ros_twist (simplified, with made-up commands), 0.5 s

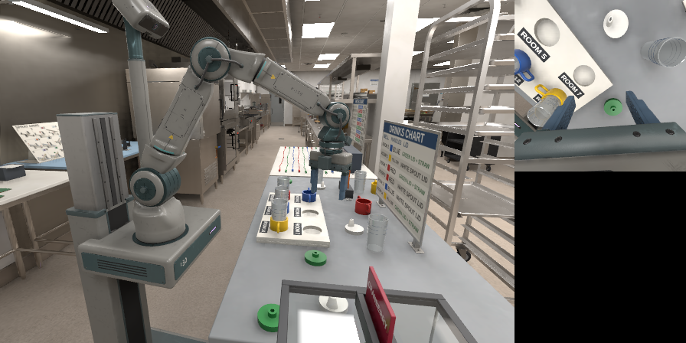R 552 126 161, -1 0 -100, 90 -45 -1, 79. Base. Camera 537 -639 422, -25 93 -26, 97 25 0

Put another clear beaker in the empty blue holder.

twist: {linear: {x: 0.224, y: -0.021, z: -0.033}, angular: {x: 0.00, y: 0.00, z: 0.00}}
gripper: {position: 0.079}
cmd_vel: {linear: {x: 0.000, y: 0.000}, angular: {z: 0.000}}
